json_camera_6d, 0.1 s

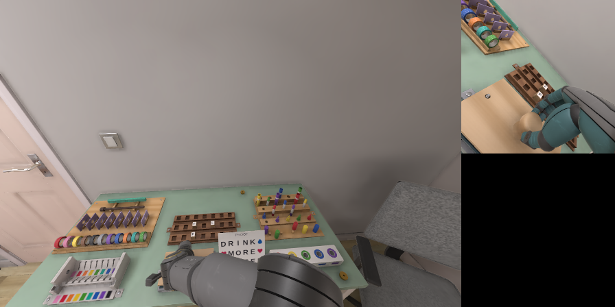R -161 387 559, -2 85 52, -12 -52 84, 25, tips 13 19 105, 18 58 105, 4 57 105. Base. Camera 723, 0 -85 -53
{"arm": {"position": [-0.161, 0.387, 0.559], "rotation": [-0.993, 0.042, -0.114, -0.119, -0.523, 0.844], "gripper": 0.025, "thumb": [0.013, 0.019, 0.105], "index": [0.018, 0.058, 0.105], "middle": [0.004, 0.057, 0.105]}, "base": [0.000, 0.000, 0.000]}

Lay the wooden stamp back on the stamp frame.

{"arm": {"position": [-0.160, 0.390, 0.562], "rotation": [-0.993, 0.042, -0.114, -0.119, -0.523, 0.844], "gripper": 0.011, "thumb": [0.014, 0.033, 0.102], "index": [0.018, 0.049, 0.103], "middle": [0.004, 0.053, 0.103]}, "base": [0.000, 0.000, 0.000]}
